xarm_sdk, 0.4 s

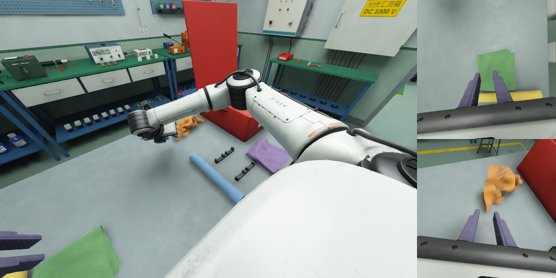R 616 -257 881, 44 -49 -75, -59 -79 17, 35. L 399 163 971, 14 -17 -98, -99 -2 -13, 30. Base. Head -42 42. Camera 132 -56 1308, 55 -50 -67, -67 -74 0
right.set_servo_cartesian([616.3, -256.9, 880.6, 166.9, -39.5, -28.3])
right.set_gripper_position(230)
left.set_servo_cartesian([399.3, 162.8, 970.6, -172.2, -10.0, -90.0])
left.set_gripper_position(199)
base.move(0.0, 0.0, 0.0)
head.move(-41.9, 42.1)

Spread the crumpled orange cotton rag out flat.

right.set_servo_cartesian([618.7, -256.6, 865.9, 166.5, -48.4, -36.6])
left.set_servo_cartesian([399.2, 163.0, 970.3, -172.2, -10.0, -90.0])
base.move(-0.1, 0.0, 0.0)
head.move(-41.8, 42.1)
